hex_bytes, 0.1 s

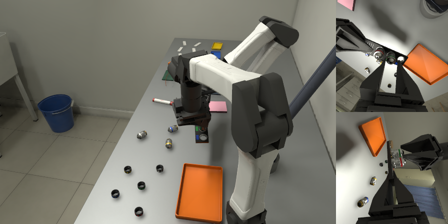R 94 556 748, -44 24 -86, -3 -97 -25, 7. L 98 527 671, 3 97 25, 21 23 -95, 31. Camera 687, -2 59 81, 100 3 0

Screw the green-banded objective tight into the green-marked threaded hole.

800800800800800800FFF7F87EF81C80780063C970
